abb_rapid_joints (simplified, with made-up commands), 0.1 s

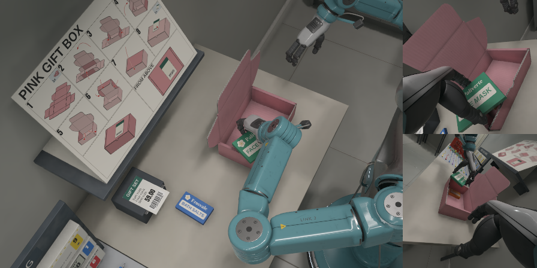R joints 36 48 -13 118 79 -82 -23, 463 -228 149, 5 8 -100, 48 87 9, 69, tips 15 5 124, 21 89 125, 4 89 125. L joints 93 41 -93 126 46 -72 71, 471 90 124, -1 1 -100, -93 37 1, 79, tips 15 1 126, 21 -94 128, 4 -93 125. Torso joints 239. Base. Camera 218 701 1377, 28 -39 -88, -87 -49 -7
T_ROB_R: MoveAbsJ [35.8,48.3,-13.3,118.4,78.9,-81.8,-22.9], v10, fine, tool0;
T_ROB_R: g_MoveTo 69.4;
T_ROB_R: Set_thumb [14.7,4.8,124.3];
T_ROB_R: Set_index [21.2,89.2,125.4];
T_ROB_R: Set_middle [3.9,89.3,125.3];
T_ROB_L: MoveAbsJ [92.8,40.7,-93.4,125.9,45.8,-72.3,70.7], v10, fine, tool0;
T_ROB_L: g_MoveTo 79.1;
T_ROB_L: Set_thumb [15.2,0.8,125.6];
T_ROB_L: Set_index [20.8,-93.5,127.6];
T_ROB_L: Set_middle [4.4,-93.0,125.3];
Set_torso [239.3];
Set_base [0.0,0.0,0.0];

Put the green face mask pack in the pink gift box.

T_ROB_R: MoveAbsJ [35.7,48.2,-13.2,118.3,78.9,-81.7,-23.1], v10, fine, tool0;
T_ROB_R: g_MoveTo 70.0;
T_ROB_R: Set_thumb [14.9,4.4,124.3];
T_ROB_R: Set_index [21.1,89.4,125.4];
T_ROB_R: Set_middle [3.9,89.5,125.3];
T_ROB_L: MoveAbsJ [91.4,26.5,-92.6,118.4,43.2,-83.3,83.9], v600, fine, tool0;
T_ROB_L: g_MoveTo 64.2;
T_ROB_L: Set_thumb [15.5,-6.3,126.6];
T_ROB_L: Set_index [20.8,-92.5,127.4];
T_ROB_L: Set_middle [4.4,-92.6,125.3];
